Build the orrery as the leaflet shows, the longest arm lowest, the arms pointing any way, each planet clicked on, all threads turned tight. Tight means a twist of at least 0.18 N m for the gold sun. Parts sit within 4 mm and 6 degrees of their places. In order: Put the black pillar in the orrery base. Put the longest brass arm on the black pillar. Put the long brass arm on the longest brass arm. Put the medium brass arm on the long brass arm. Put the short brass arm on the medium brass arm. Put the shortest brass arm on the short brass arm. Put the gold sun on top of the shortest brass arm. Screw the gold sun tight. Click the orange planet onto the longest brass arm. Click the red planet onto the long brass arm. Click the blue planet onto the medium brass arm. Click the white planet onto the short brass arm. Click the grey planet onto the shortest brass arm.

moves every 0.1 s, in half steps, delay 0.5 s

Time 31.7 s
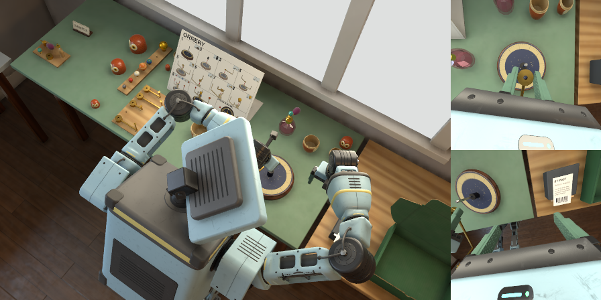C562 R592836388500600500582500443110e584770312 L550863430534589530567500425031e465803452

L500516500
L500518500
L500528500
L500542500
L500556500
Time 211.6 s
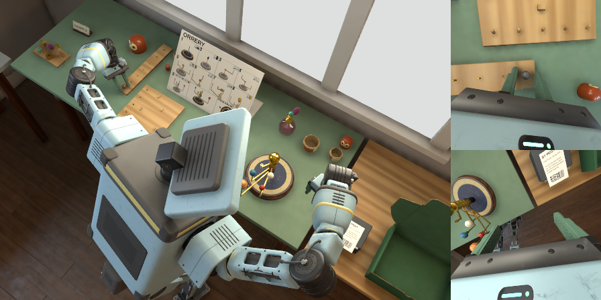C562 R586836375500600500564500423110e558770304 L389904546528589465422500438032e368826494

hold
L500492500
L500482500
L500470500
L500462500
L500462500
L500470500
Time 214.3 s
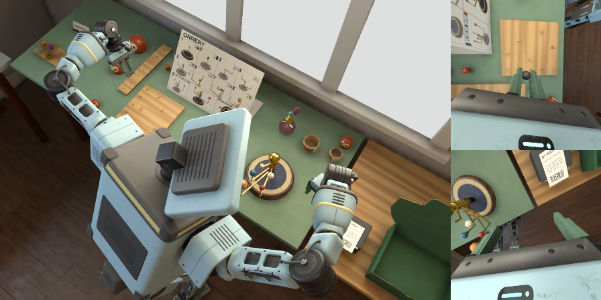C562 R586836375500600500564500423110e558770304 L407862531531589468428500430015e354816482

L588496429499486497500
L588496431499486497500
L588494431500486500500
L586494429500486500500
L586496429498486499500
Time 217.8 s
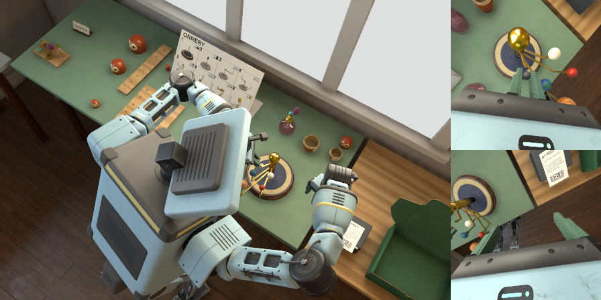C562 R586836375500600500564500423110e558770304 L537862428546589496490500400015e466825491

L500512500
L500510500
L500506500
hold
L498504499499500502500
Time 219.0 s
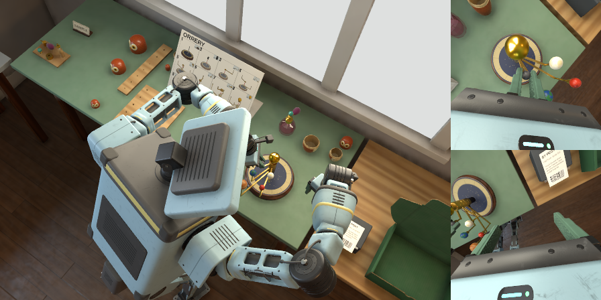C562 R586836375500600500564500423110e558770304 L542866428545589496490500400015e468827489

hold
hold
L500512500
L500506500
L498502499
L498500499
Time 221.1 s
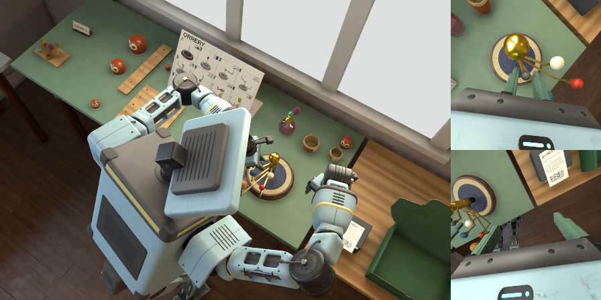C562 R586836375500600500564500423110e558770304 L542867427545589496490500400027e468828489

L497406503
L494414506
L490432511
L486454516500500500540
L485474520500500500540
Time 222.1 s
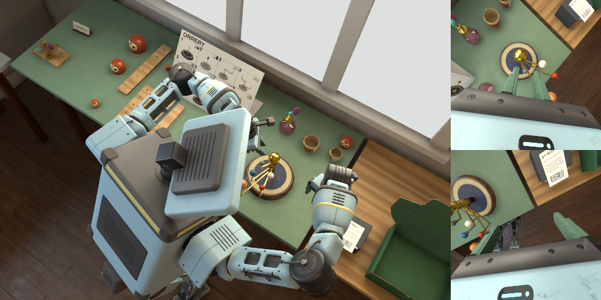C562 R586836375500600500564500423110e558770304 L540839430545589495490500400034e468812489

L459510545
L475518529
L488524515
L496520505
L497510501
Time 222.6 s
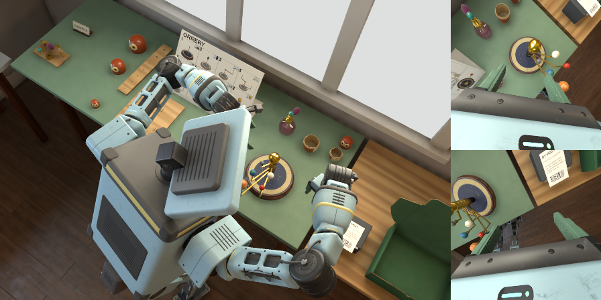C562 R586836375500600500564500423110e558770304 L529837443545589495490500400080e454814498

hold
L500500500
hold
L503494499500500500460
L503482497500500500460
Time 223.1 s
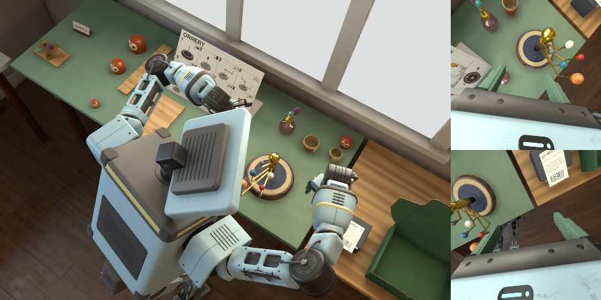C562 R586836375500600500564500423110e558770304 L522842450545589495490500400080e445818503

L510478489502500501460e518476491
L521480476502500501464
L537488460500500500500
L553494445
L561500434
L559500436
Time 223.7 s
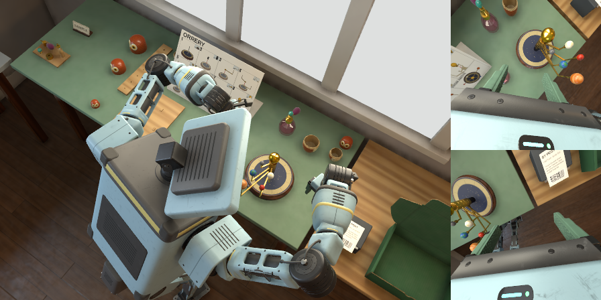C562 R586836375500600500564500423110e558770304 L523840450545589495490500400064e445817503

L546502448
L532506464
L521522478
L515544486
L512564489
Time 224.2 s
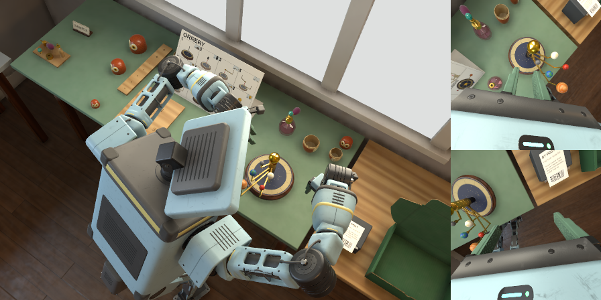C562 R586836375500600500564500423110e558770304 L534837438545589496490500400028e460812495

L507578492
L504572495
L501552498
L500528500
hold
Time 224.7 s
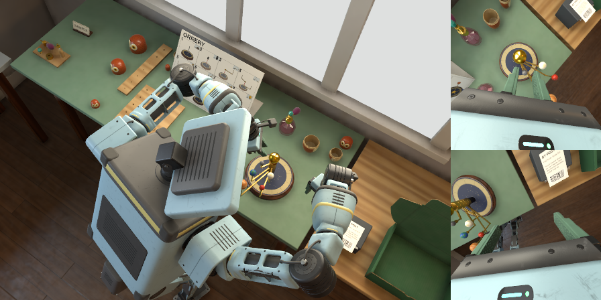C562 R586836375500600500564500423110e558770304 L542842429545589496490500400028e469814488

L500502500
hold
hold
L500500500500500500472
hold
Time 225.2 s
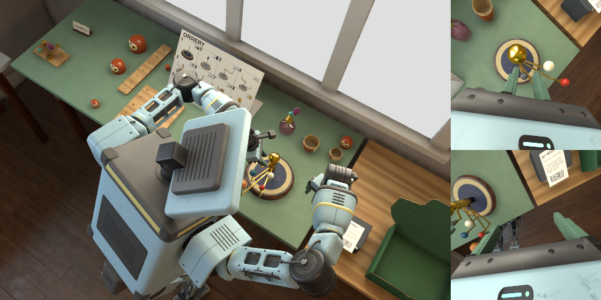C562 R586836375500600500564500423110e558770304 L543858428545589496490500400028e470823488

hold
hold
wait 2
L500504500
L498510499
L500518500
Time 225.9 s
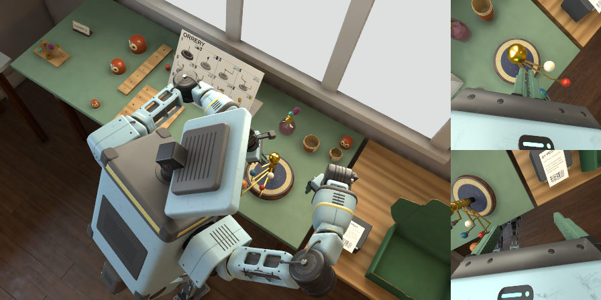C562 R586836375500600500564500423110e558770304 L543858428545589496490500400000e470823488

L502522501
L504524501e501506498
L504530499
L504532499
hold
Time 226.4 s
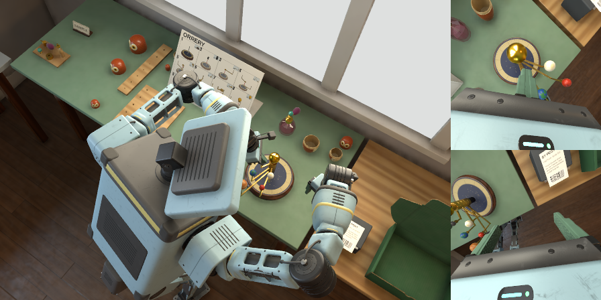C562 R586836375500600500564500423110e558770304 L543859427545589496490500400000e470823488

L504528499
L502518501
L502508501
L500498500
L500492500499500502528
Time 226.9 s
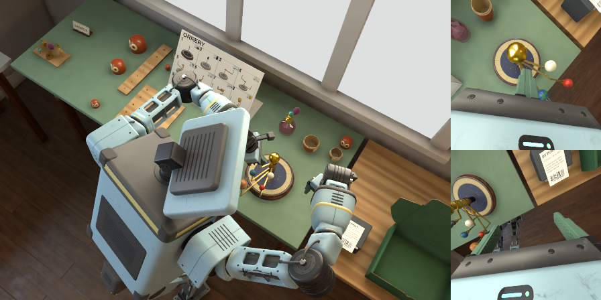C562 R585836375500600500564500423110e558770304 L543860427547588496490501400000e469823488

hold
hold
hold
hold
hold
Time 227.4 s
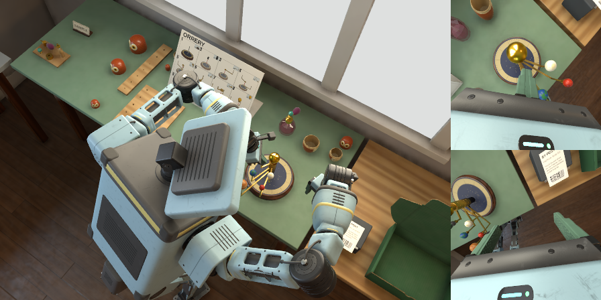C562 R586836375500600500564500423110e558770304 L543860428545589496490500400000e469823488

L498506499
L496518501
L496528501
L496530501
L497524501
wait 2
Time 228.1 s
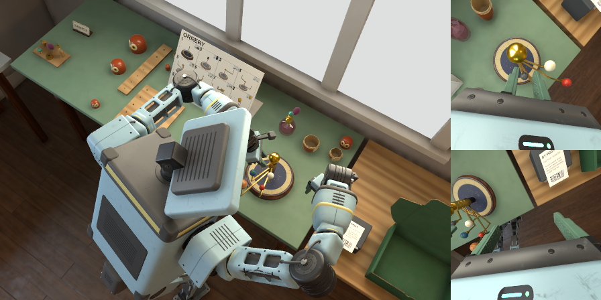C562 R586836375500600500564500423110e558770304 L543859428545589496490500400028e469823488

L500500500500500500472
hold
hold
hold
hold
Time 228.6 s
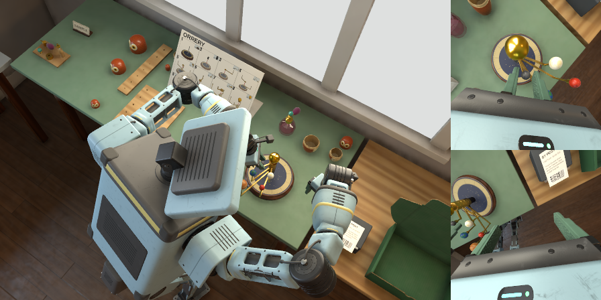C562 R586836375500600500564500423110e558770304 L542865428545589496490500400028e469826489

L500498500
L498496499
hold
hold
L498496499500500500512
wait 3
L501496503
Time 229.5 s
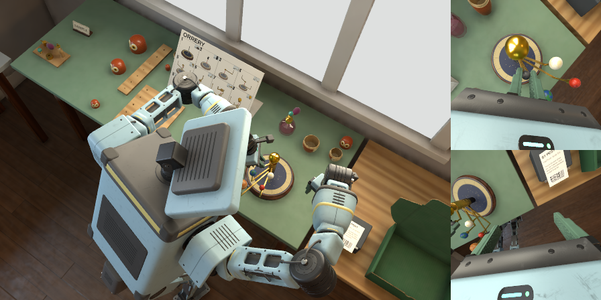C562 R586836375500600500564500423110e558770304 L542865428545589496490500400015e469826489

L499484502
L500460500
L500436500
L499418502
L496408505
L493412508
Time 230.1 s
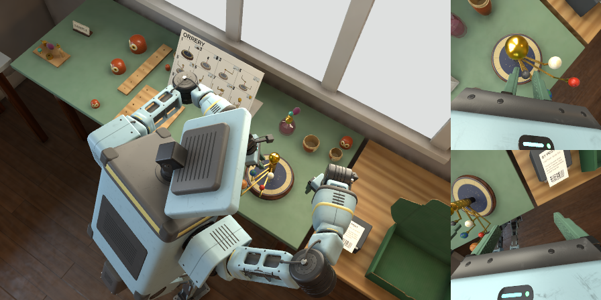C562 R586836375500600500564500423110e558770304 L542864428545589496490500400027e468826489

L488430509
L487454514500500500540e484468509
L485476520500500500540e481480512
L474490531500500500540e471498522
L461498546500500500533e454508535
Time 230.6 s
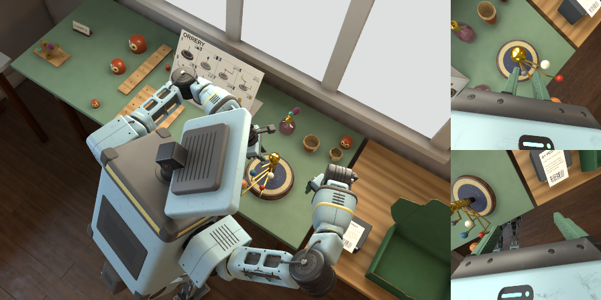C562 R586836375500600500564500423110e558770304 L542847428545589496490500400027e469816488

L450500559
L443500565
L447504560
L459510545
L475518529
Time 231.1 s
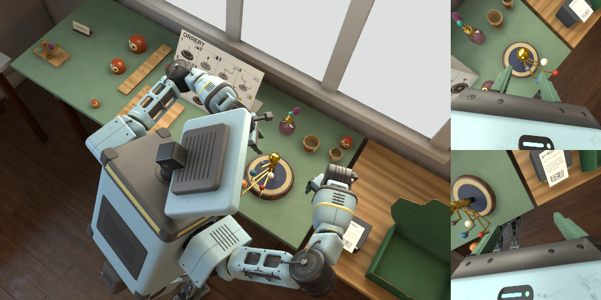C562 R586836375500600500564500423110e558770304 L537835433545589496490500400062e465810491

L488522515
L495520507
hold
hold
hold
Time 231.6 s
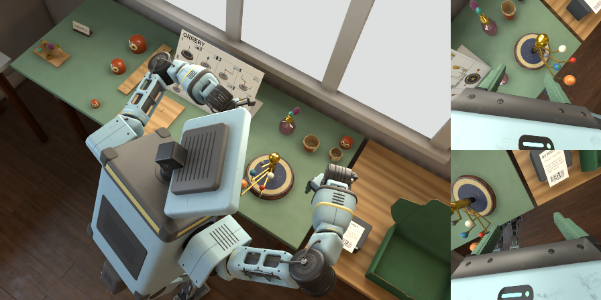C562 R586836375500600500564500423110e558770304 L524836448545589495490500400080e448813501

hold
hold
hold
hold
hold
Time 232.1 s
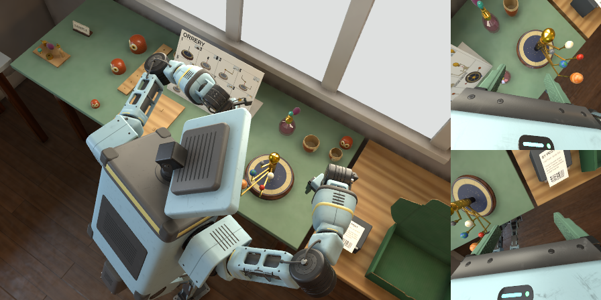C562 R586836375500600500564500423110e558770304 L522840450545589496490500400080e445816503

hold
hold
hold
hold
hold
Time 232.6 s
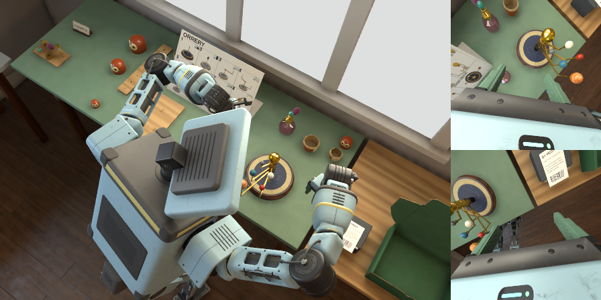C562 R586836375500600500564500423110e558770304 L522840450545589496490500400080e445816503

hold
hold
hold
hold
hold
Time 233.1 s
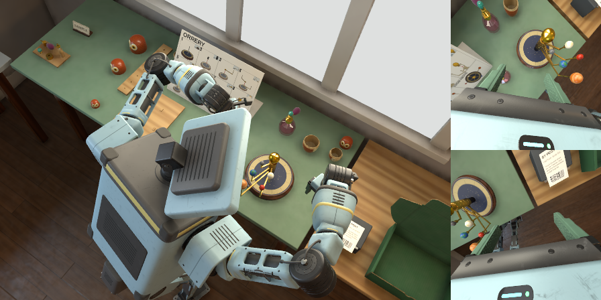C562 R586836375500600500564500423110e558770304 L522840450545589496490500400080e445816503

done
